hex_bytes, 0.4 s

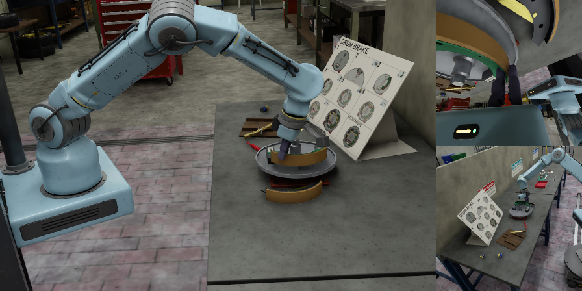R 129 487 1030, -23 96 14, -50 0 -87, 7. Base. Camera 580, -3 40 91, 100 7 0

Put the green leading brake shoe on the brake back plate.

83A7FB8D97E98097FEFFF800800800
